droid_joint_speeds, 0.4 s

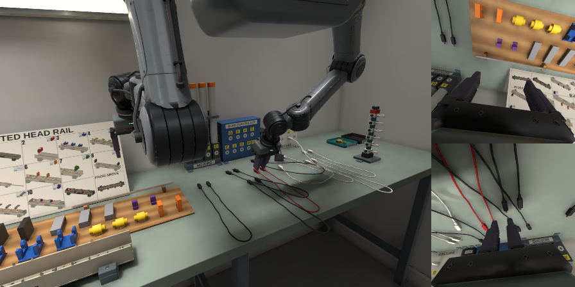R joints 27 45 -108 113 30 -67 76, 250 -156 68, 43 -1 -90, 1 100 -1, 20. L joints -26 1 0 132 34 -91 -33, 314 290 203, 25 0 -97, 0 100 0, 94. Torso joints 619. Base. Camera -411 326 428, 87 -39 -31, -42 -91 -5

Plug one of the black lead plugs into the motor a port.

[0.10, -0.38, -0.36, -0.11, 0.48, -0.23, -0.13, 0.79, 0.00, 0.00, -0.01, 0.00, 0.00, 0.00, 0.01, 0.00, -0.001, 0.000, 0.000, 0.000]
